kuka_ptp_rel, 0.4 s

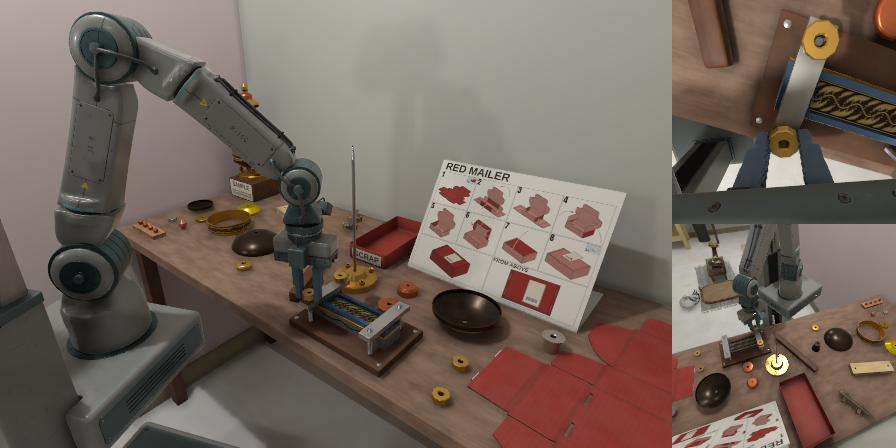R joints 63 13 -9 122 2 45 -73, 185 -378 84, -1 0 -100, -2 -100 1, 27. Torso joints 375. Base. Camera -450 -653 528, 87 29 -40, 31 -95 -3

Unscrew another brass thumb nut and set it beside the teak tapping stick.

PTP_REL {A1 5.70, A2 -0.33, A3 6.29, A4 -0.15, A5 -1.99, A6 0.53, A7 -41.85}
GRIP(0.5)
